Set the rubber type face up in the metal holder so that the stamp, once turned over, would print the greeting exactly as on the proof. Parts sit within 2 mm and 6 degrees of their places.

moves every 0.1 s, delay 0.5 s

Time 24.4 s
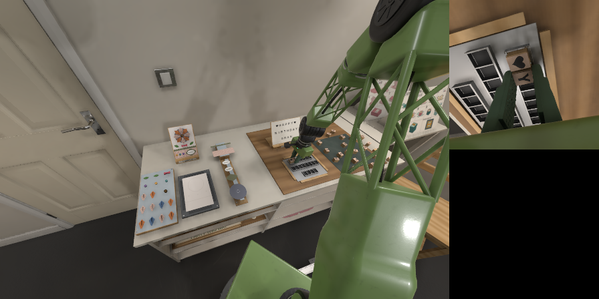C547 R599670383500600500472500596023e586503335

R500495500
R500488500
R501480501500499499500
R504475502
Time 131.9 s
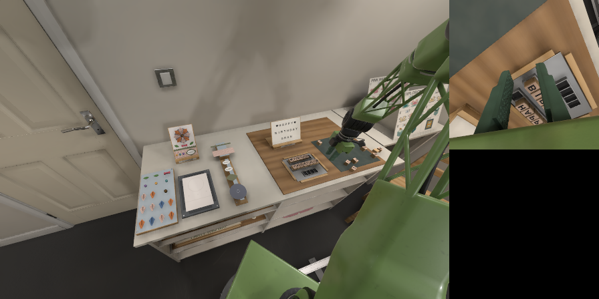C547 R648658380500600500476500403033e615502321

R511505500500509500500
R504503501
hold
hold
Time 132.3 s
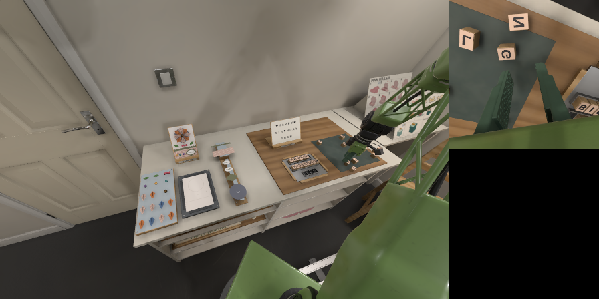C547 R667662379500600500432500427033e625507322

hold
R500504500
R500509500
R500512500
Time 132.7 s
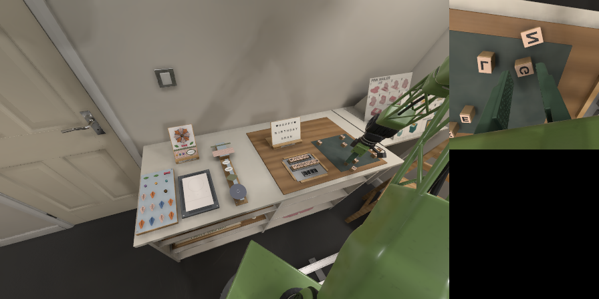C547 R672665379500600500421500439033e629510323

R500511500
R500508500
R500505500500500500467
hold
hold
